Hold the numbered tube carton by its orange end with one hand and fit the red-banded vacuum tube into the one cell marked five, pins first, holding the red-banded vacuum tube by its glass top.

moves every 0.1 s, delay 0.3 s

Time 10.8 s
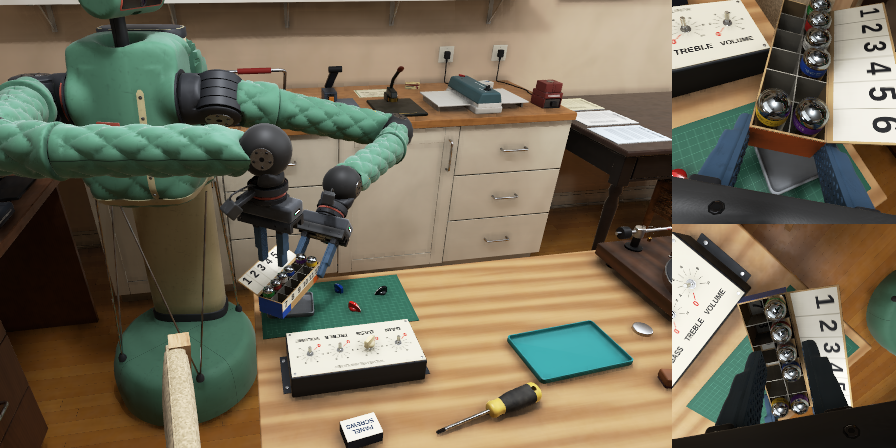C529 R470626436500600500410500543031e344573450 L484647457465560428410500543051e544622616

R499509501
R500515500500500499500
R500519500
R499518500
R499515501
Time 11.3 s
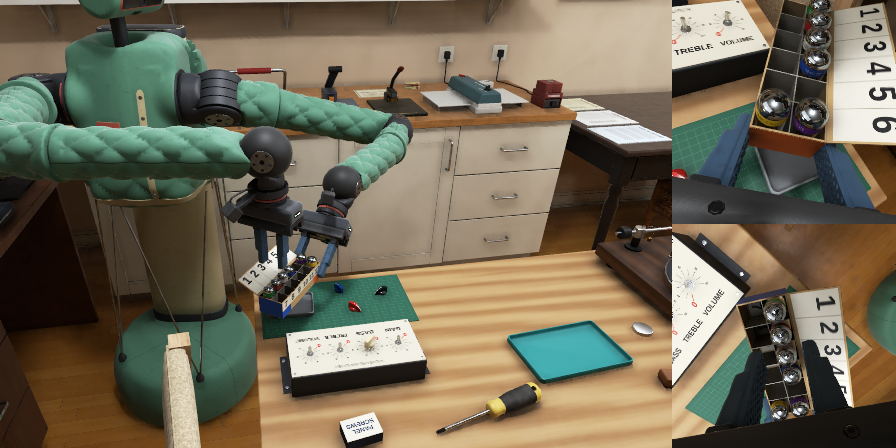C529 R470629436500600500410500543031e344575449 L484647457465560428410500543051e544622616

R499511501
R499509502
R499504501
hold
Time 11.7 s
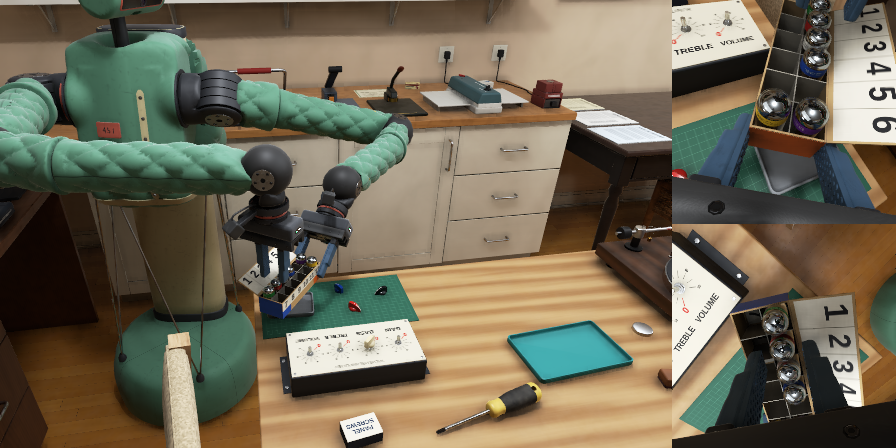C529 R471637436500600500410500543031e344579449 L484647457465560428410500543051e544622616

hold
hold
R499498501500500500496
hold
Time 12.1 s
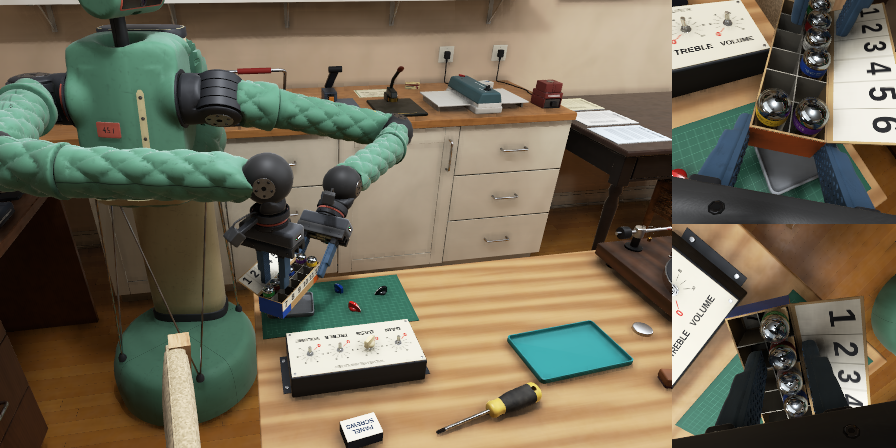C529 R471639436501600500410501543031e344580449 L484647457465560428410500543051e544622616

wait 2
R499498501500500500496
hold
R499498501500500500496
hold
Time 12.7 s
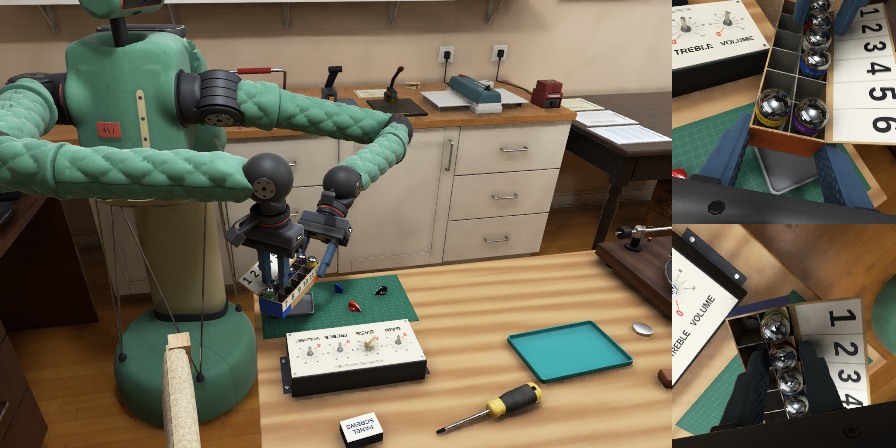C529 R471639436500600500410500543023e344580449 L484647457465560428410500543051e544622616

R499498501500500500496
hold
R499495501
R498489501
R498482502
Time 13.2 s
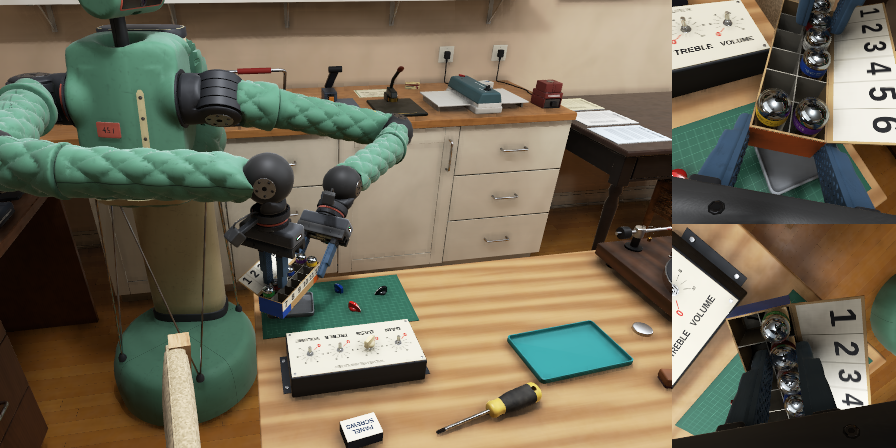C529 R471639436500600500410500543021e344580449 L484647457465560428410500543051e544622616

R499478502
R499473502
R500469502
R503472509
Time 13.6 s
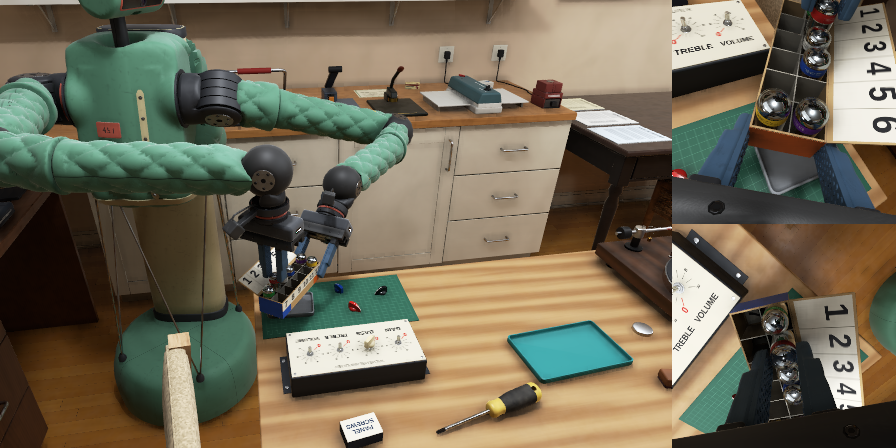C529 R471633436500600500410500543021e344577449 L484647457465560428410500543051e544622616

R508482521
R512491530
R515498533
R513500529
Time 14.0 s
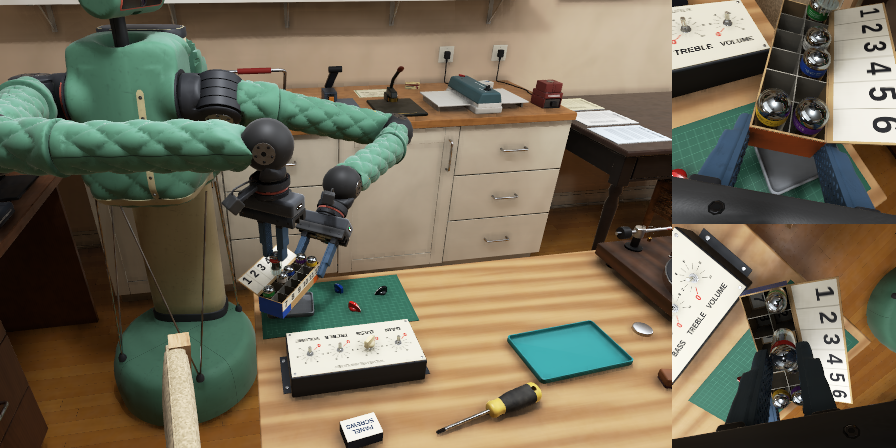C529 R472623440500600500410500543021e345572450 L484647457465560428410500543051e544622616

R509500523
R504499514
R501499507
hold
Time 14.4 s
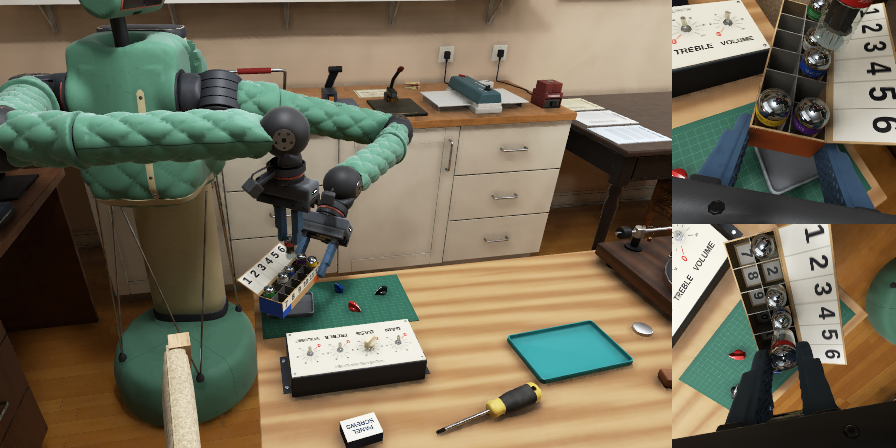C529 R478623451500600500410500543021e351571453 L484648457465560428410500543051e544622615

hold
hold
R499504501
R499511500
R499514500
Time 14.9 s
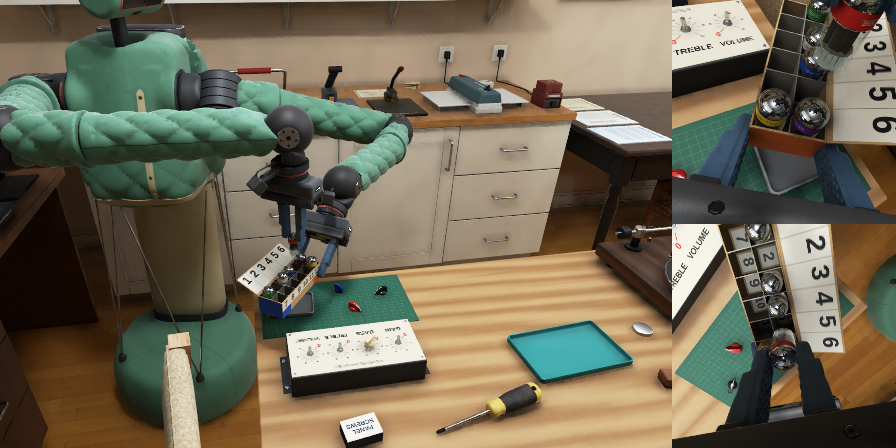C529 R479623453500600500410500543021e351571453 L484647457465560428410500543051e544622615

R499514500
R498513501
R498513502500500501500
R499513502
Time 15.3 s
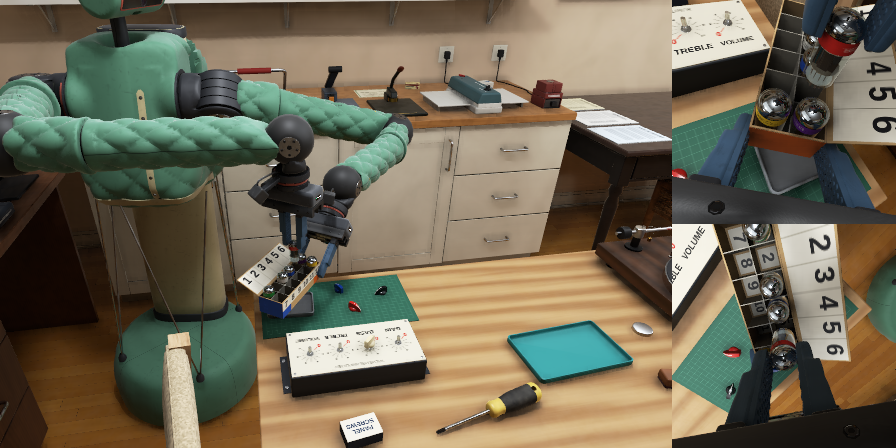C529 R479629452500600500410500543021e351574453 L484647457465560428410500543051e544622615

R499514501
R499514500
R499512501
R499505501
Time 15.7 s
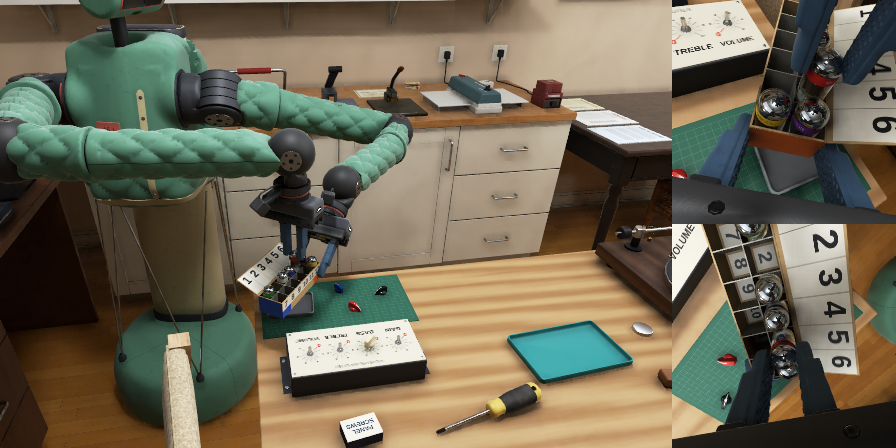C529 R479635453499600500410499543021e352577453 L484647457465560428410500543051e544622615

hold
hold
hold
R499499501499500500510
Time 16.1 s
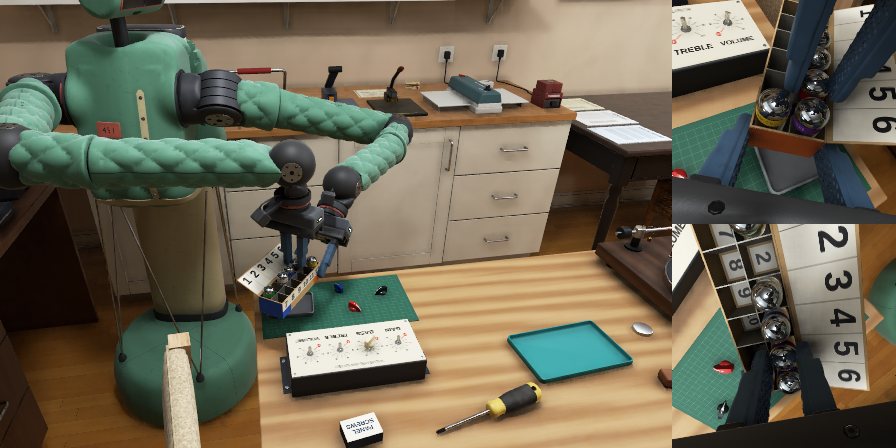C529 R479639453499600500410499543021e352579452 L484647457465560428410500543051e544622615

R499499501500500500508
hold
hold
R499495501
R499490501
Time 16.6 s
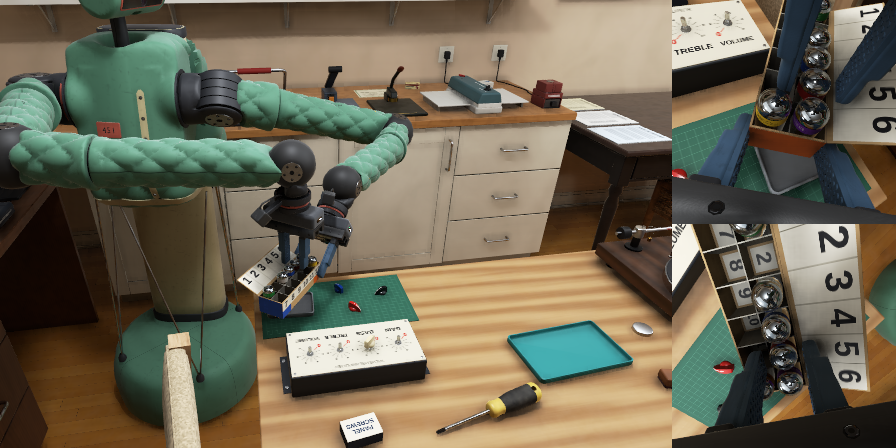C529 R479639453499600500410499543029e352579452 L484647457465560428410500543051e544622615

R499483501
R499478501
R497471501
R495464500
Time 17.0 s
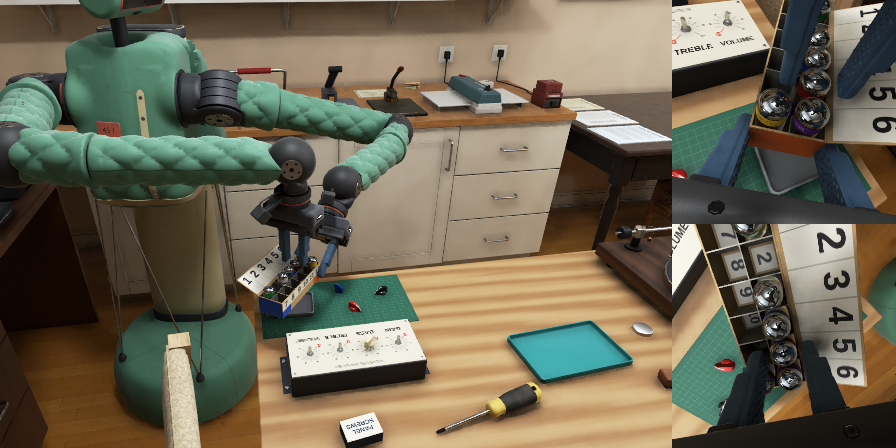C529 R479636453499600500410499543029e352577453 L484647457465560428410500543051e544622615

R487462498
R476465494
R465473490
R458479487
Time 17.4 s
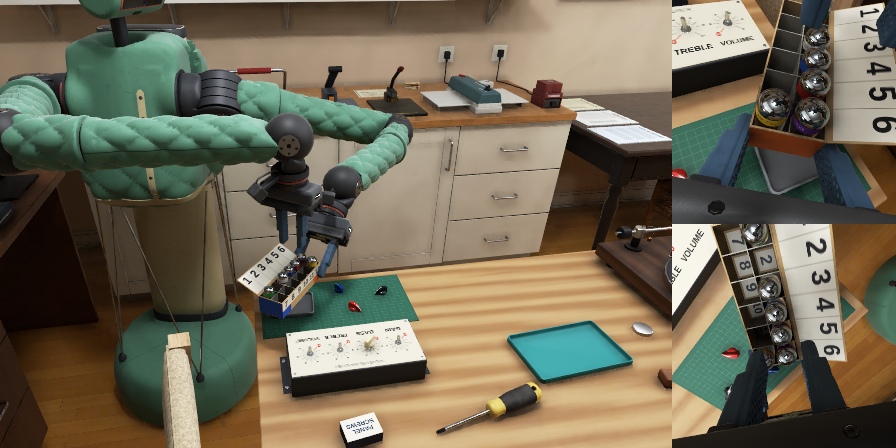C529 R477623452499600500410499543029e350570452 L484647457465560428410500543051e544622615

R458486487
R461488488500500500500
R469490492
R478493495
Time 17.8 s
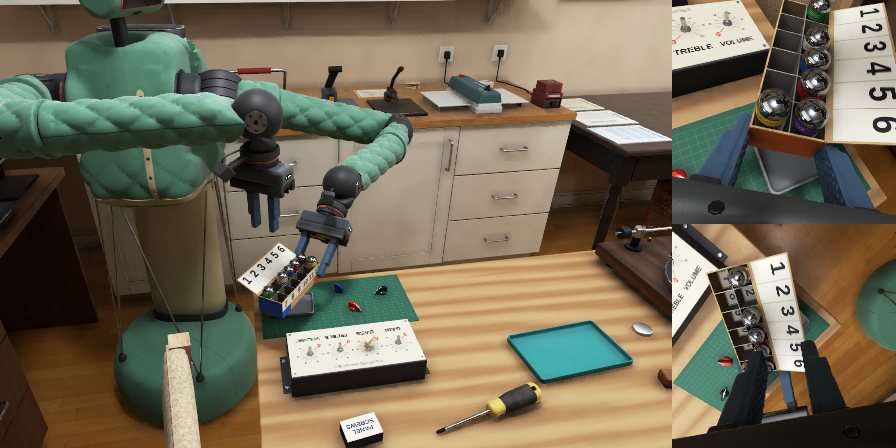C529 R461614447500600500410500543029e335566448 L484647457465560428410500543051e544622615

R487495497
hold
L499498501
hold
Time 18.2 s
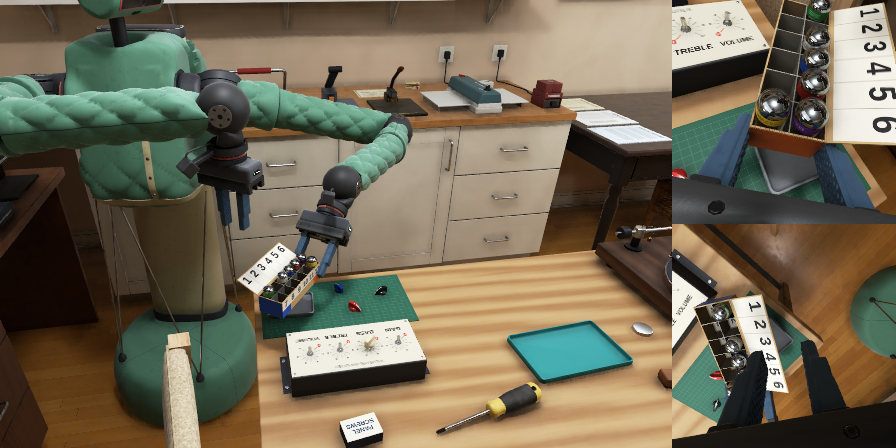C529 R452612444500600500410500543029e325565445 L484647457465560428410500543051e544622616

hold
L504498501500497500500
L511498502500494500500
L522498503500489500500
L532498504499484499500
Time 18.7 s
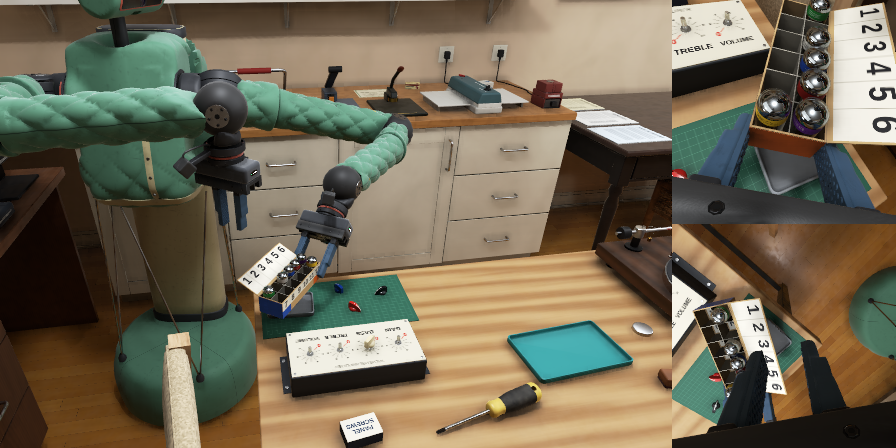C529 R452612444499600500410499543029e325565445 L484647457466560428410500543051e544622616

R498498501 L539497504499480499500e492513512
L544497505500478500500
L547498505500477500500
R499499501 L548499505500477500500
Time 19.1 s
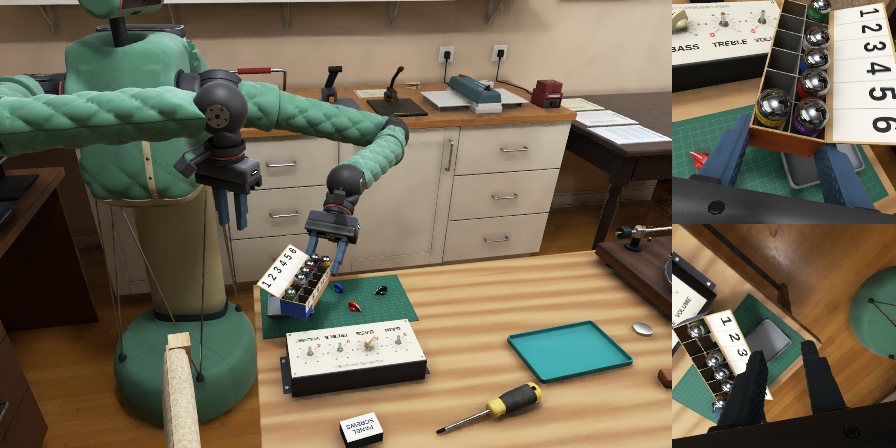C529 R452612444499600500410499543029e325565445 L495648458479560423403500526051e540628622

L547498506499477500500e493515502
L547497506499477500500
L547497507500476499500
L547497507500476499500
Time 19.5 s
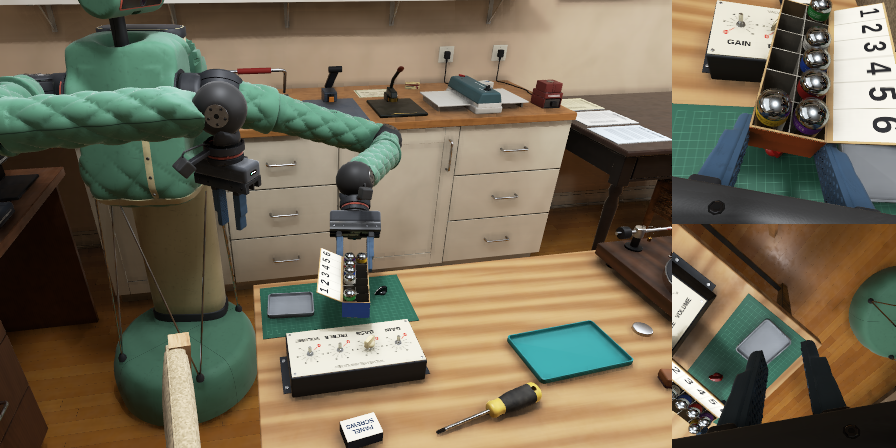C529 R452611444499600500410499543029e325565445 L515647459505560420400500494051e536636625

L544499507500477500500e500507490
L544499508500476500500e502504488
L543499508500476499500e504502485
L540500508500476499500e505502484
